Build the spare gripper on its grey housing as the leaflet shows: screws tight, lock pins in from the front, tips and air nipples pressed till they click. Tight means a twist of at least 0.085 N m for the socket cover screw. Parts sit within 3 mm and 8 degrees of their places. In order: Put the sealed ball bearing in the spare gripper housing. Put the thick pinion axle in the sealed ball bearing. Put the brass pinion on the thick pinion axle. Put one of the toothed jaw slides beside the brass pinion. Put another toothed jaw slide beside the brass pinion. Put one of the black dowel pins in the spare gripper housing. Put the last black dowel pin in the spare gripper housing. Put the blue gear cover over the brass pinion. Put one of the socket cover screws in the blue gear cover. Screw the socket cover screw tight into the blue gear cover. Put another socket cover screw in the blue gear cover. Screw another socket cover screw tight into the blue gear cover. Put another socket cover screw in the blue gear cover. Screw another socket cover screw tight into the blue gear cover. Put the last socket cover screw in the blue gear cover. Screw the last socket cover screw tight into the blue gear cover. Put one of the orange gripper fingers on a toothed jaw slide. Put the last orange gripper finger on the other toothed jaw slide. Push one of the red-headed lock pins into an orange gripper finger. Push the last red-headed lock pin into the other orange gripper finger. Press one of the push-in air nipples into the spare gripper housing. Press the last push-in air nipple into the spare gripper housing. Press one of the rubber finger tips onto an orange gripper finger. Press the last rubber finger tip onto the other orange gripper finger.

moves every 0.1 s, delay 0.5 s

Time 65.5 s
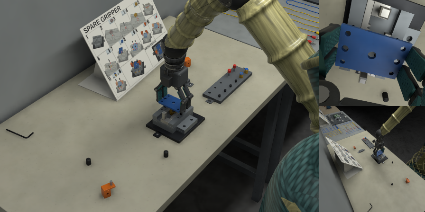C539 R516770585500600499579500439088e548625510

R500503499
R500506499
R500507500
R500506500
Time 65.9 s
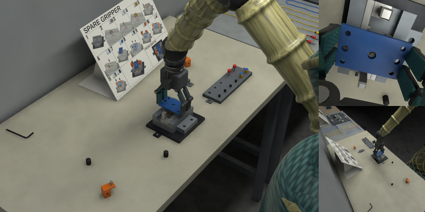C539 R516771585500600499579500439088e548626511

R500507500
R500508500
hold
R500501499
R500500499
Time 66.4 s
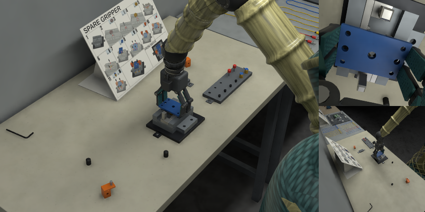C539 R516773585500600499579500439088e548627512

hold
hold
R500500500500500500510
hold
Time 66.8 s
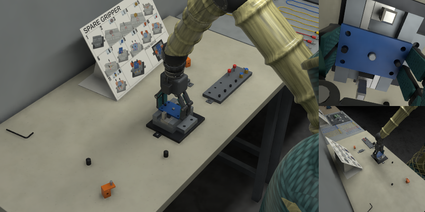C539 R516776585500600499579500439088e547628513

hold
hold
hold
hold
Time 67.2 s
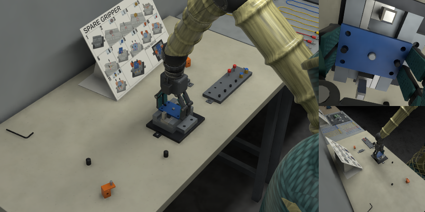C539 R516776585500600499579500439088e547628513

R500495499
R500489500
R500483500
R502480501500499500460
R514479508498495501460e517488505
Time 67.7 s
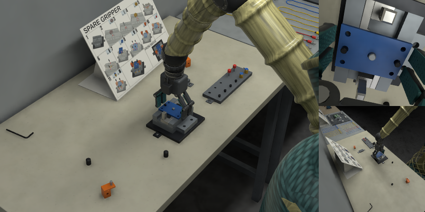C539 R516776585500600499579500439098e547628513

R527482517495491502460e532487522
R539492525493488503460e544492540
R545502529491485504463e549499550
R546505530491484504500
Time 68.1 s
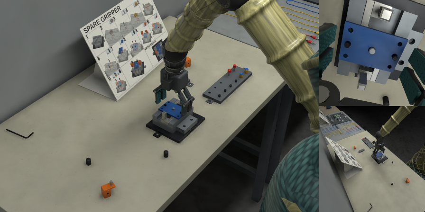C539 R516771585500600500579500439098e548626511

R547505529492484503500
R547505529492484503500
R545507528492485504500
R537513524493488503500
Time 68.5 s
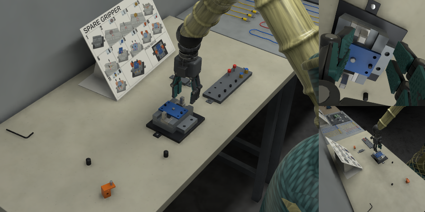C539 R529765594497600491588499452055e561621520

R527519517495491502500
R514519508498495500500
R505514502500498500500
R500508500
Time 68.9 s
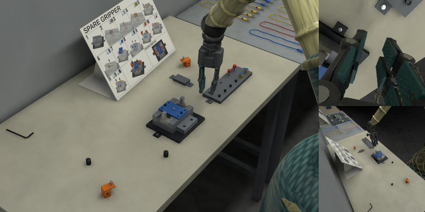C539 R547767605495598479596499472026e582625541

R500505499
hold
hold
R499499499
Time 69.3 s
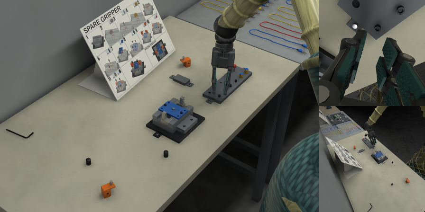C539 R560776614496595470599500486026e592632554

hold
hold
hold
R500503500
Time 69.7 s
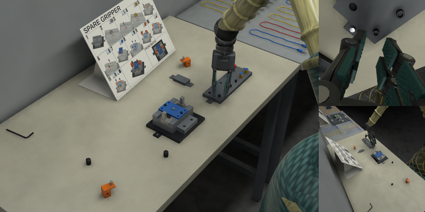C539 R560778614495595471599501487026e592634555

R500507500
R500508499
R499508499
hold
R500501500
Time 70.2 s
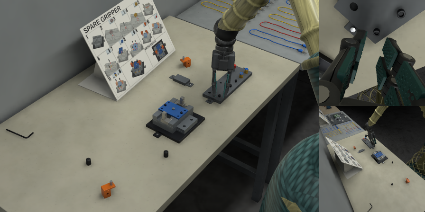C539 R560778614495596471599501487026e592634555

R500499500500500500474
hold
hold
R500500499
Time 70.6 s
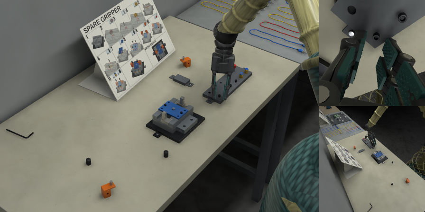C539 R560781614495596471599501487026e591636557

hold
hold
R500495500
R499490499
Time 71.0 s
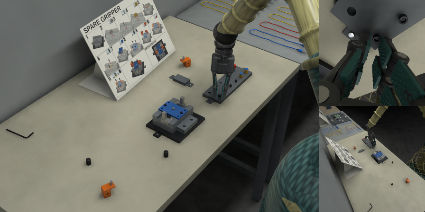C539 R560781614495595471599501487008e591636557

R497485496500496500500
R494482493500490500500
R485483486500478499500
R478486478500466499500
R474487474500460500500
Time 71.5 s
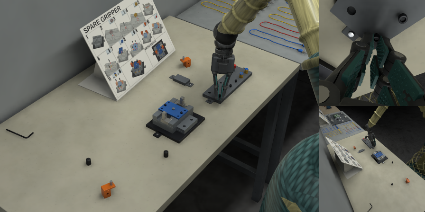C539 R560781614495595471599501487008e592636556

R473486473500458500500
R473486473500458500500
R473487473500458500500
R473487474500459500500
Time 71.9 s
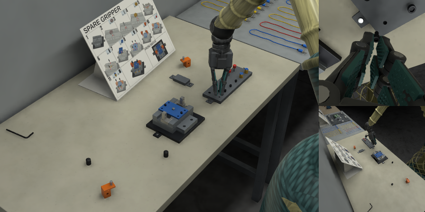C539 R556774611501596471600501505008e590632552

R473487475500460500500
R475490476500462500500
R479495479500468500500
R486502486499478500500
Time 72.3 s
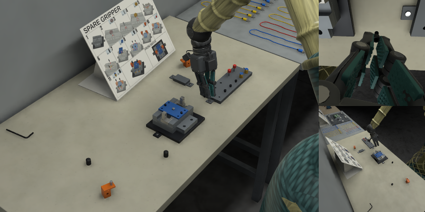C539 R545768599518596477578500563008e583627544

R493508493499489500500
R498509498
R499506500500499500500
R500502499
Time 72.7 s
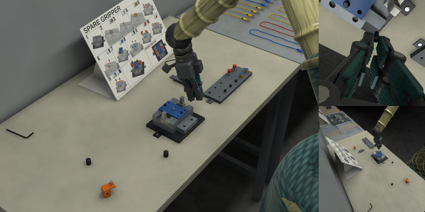C539 R534763588528596492527500596008e578622536

hold
hold
hold
R500504500
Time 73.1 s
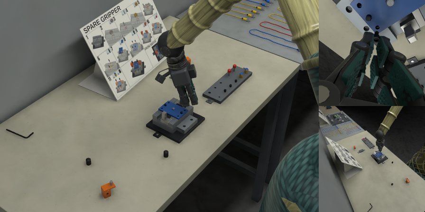C539 R530765584529596498505501600008e576622534

R500507500
R499507500
R499504500
R500504499
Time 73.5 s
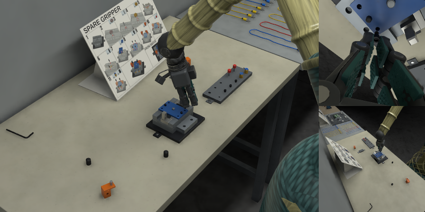C539 R530766584529596498505500600008e575622534

R501506499
hold
hold
hold
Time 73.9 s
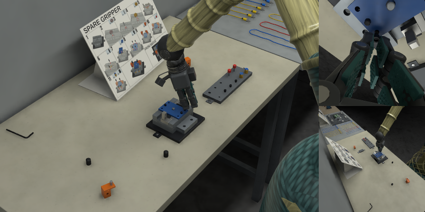C539 R530768584529596498505501600008e574623535

R500501497500525500500
R499501494500550500500
R497501493500558500500e497503502
R496501493501559499500e498502500
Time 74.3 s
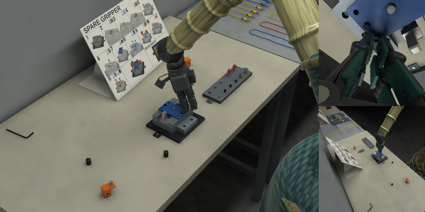C539 R529770584529596498505500600008e574624536

R494501495501559499500e498500498
R493501496500559499500e498497495
R493501498500559499500
R492501499500559499500
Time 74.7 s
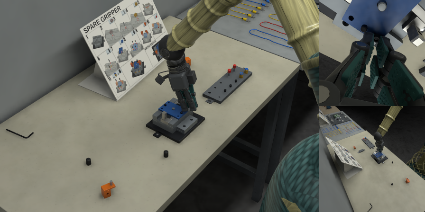C539 R529770583526596487540501591008e573625536

R492501501500559499500
R493500503499559500500
R494500504499559500500
R495501505500559499500
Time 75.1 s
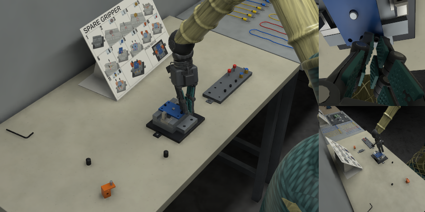C539 R527770580506596472597501525008e573625536

R496501506500559499500
R497500507499554499510
R499500504499534499509
hold
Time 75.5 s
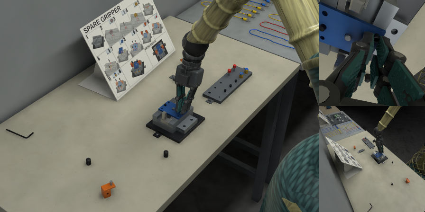C539 R524770581481595477580501440008e573621531

R501500500500502500500
R500500500500496500500
R500499497500475500500
R500498494500453500500
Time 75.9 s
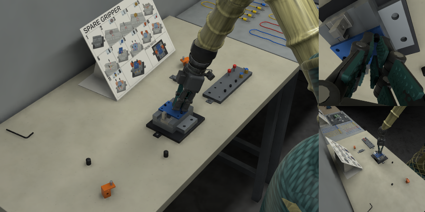C539 R522770584470595498506500400009e566618520

R503498494500443500500e517506525
R505499493500441500500e511509522
R505499494500441500500
R505499495500441500500
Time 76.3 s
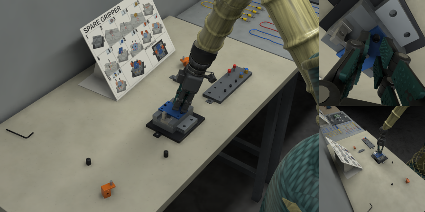C539 R522770584470595500498500400017e564618518

R507499498499441500500
R507499500499441499500
R507499501500441499500
R506499501500441500500
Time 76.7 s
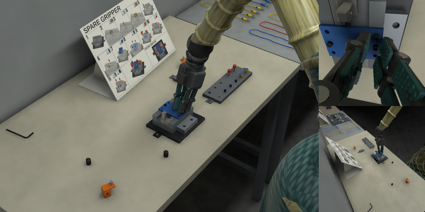C539 R523770581478596480569501428017e571620528

R506500503500442500500
R505501505500442500500
R503502506501442500500
R502502505501446500483
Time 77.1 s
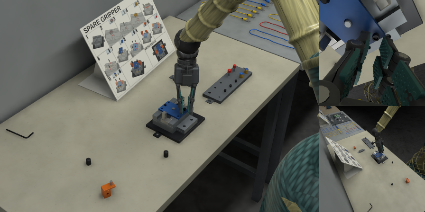C539 R526770580502596470600501510017e573624535

R501502502500466499500
R500501501500488499500
hold
R500500499500505500500
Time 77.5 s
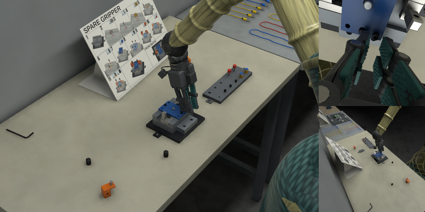C539 R529770582524596483554501584017e574625537

R500500497500526500500
R498500494500548500500
R497500493501557500500
R495500494501558500500
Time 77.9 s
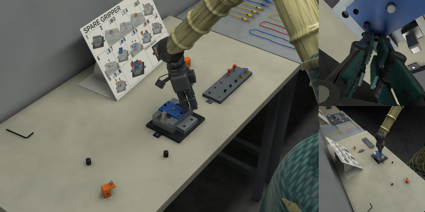C539 R530770584530596498504500600008e574624536

R494500495501559499500
R493500497500559499500
R492500498500560499500
R492500500500559499500
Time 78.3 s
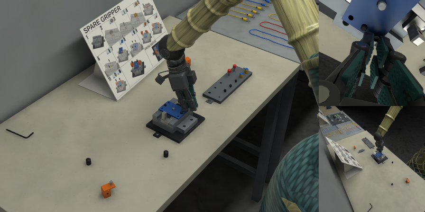C539 R529770583528596490531501595008e573625537

R492500502500559499500
R493500503500559499500
R494500505500558499500
R495500506500559499500
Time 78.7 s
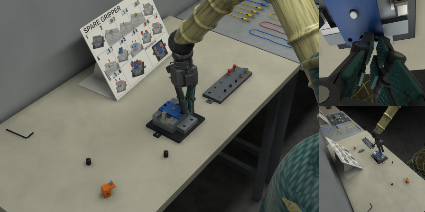C539 R527770580510596472593501537008e573625536

R496501507500559499500
R498500507500555499500
R499500504500534499500
R500500501
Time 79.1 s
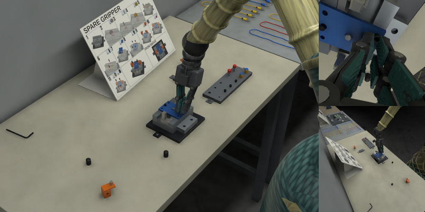C539 R523770581481595476580501441008e572621531

R500500500500501500500
hold
R500500500500500500510
R500500500500500500509
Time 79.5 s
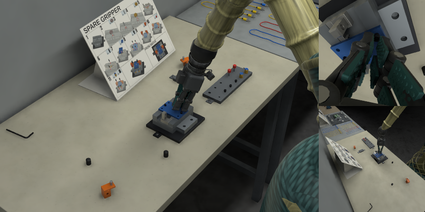C539 R522770584470595499505500400008e566618520

hold
hold
R500500499500495500500
R500499496500475500500
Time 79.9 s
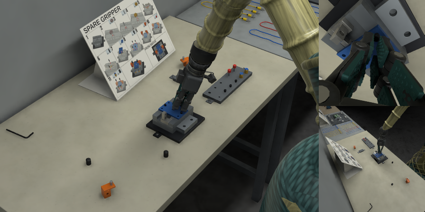C539 R522770584470595501495500400008e564618518

R501498494500453500500
R503499494500443500500
R504500494499441500500
R505499494499441500500
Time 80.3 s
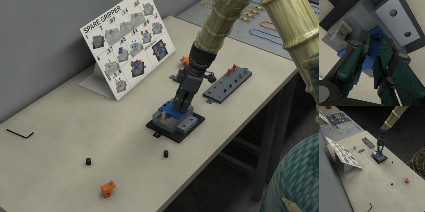C539 R522770584470595501495500400017e564618518

R506499495500442500500
R507499497500442500500
R507499499500441499500
R506499501500441499500e495507504
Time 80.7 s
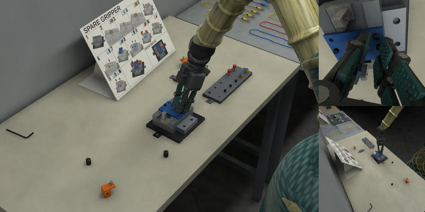C539 R523770582474596485552501415017e571619526

R506499502500442500500e495505502
R506499503500442500500e498502501
R505500505500442499500e500500501
R503502506500442499500
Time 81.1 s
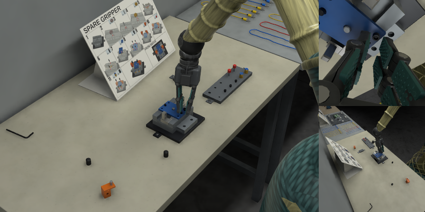C539 R525770580492596472597501476017e574623535

R502503506500446500483
R501503502501467500500
R500501500501489500500
hold
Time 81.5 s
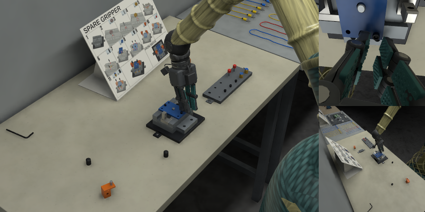C539 R529769581520596479571501570017e573625536

hold
R500500500
R500500499500504500500
R500500497500525500500
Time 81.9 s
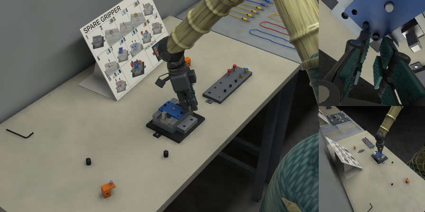C539 R530770584529596497509501600017e574625536

R498500494500547500500
R497500493500557500500
R495500494501559500500
R494500495501559499500
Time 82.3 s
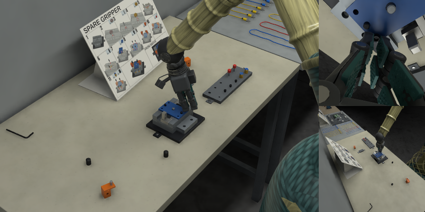C539 R530770584529596499505500600008e574624536

R493500496500559499500
R493500498500559499500
R492500500500559499500
R493500501500558499500
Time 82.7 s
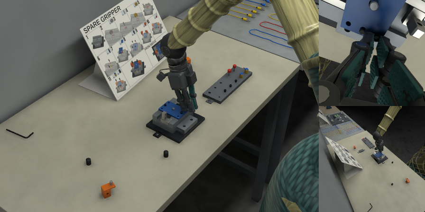C539 R529770582523596482560501580008e573626537

R493500503500558499500
R494500504500558499500
R495500506500558499500
R496500507500558499500
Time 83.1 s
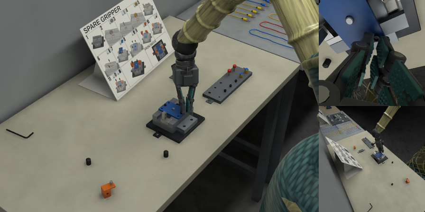C539 R526770580500596470600501503008e573624535

R498500507500554500500
R500500504500533500500
R500500501500511499500
hold
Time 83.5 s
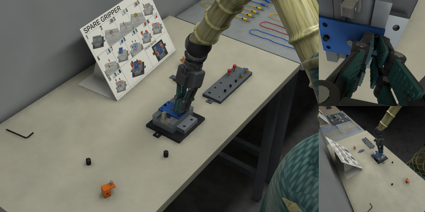C539 R523770581477595481564501423008e571620528

hold
R500500500500499500510
R500500500500500500509
R500500500500500500500
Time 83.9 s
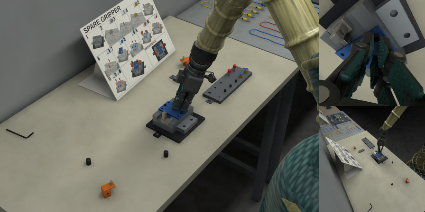C539 R522770584470595501497500400008e565618519

R500500499
R500500499500496500500
R500499496500475500500
R501498494500453500500
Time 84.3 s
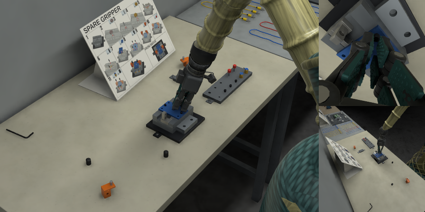C539 R522770584470595501495500400012e564618518

R503499494499443500500
R504500494499442500500
R504499494500441500500
R506499495500441500500
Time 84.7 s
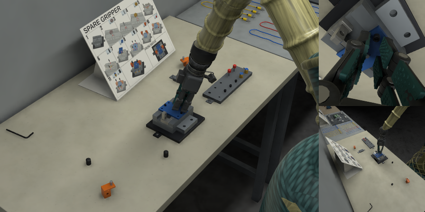C539 R522770584470595501498500400017e564618519

R507499497500441500500
R507499500500441500500e497508508
R507498501500442499500e495507504
R506499501500442499500
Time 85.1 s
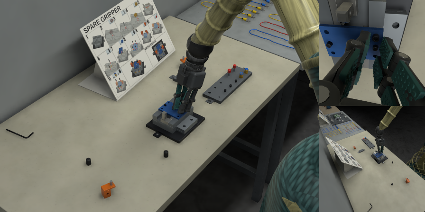C539 R523770582476595482561500421017e572620529

R506499503500442499500
R506500505500441500500
R503502506500442500500
R502503506500446500483
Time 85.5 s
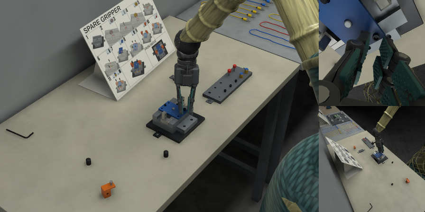C539 R526770580502596471599501510017e574624535

R500503503501467499500
R500501501501488500500
hold
R499500499500505500500
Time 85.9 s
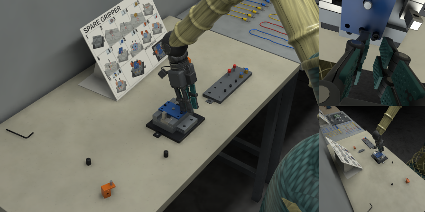C539 R529770582524596484554501584017e574625537

R499500497500524500500
R498500494500544500500
R497500494500553500500
R496500494501554500500
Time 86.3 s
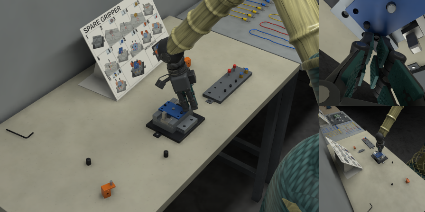C539 R530770584529596499504500600008e574625536

R494500495501555499500
R493500497500555499500
R493500498500555499500
R493500499501555499500
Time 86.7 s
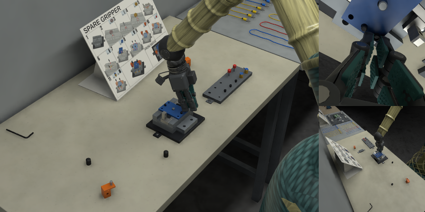C539 R529770583527596488538501593008e573625537

R493500501501555499500
R493500503500555499500
R494500504500554500500
R495500505500554500500
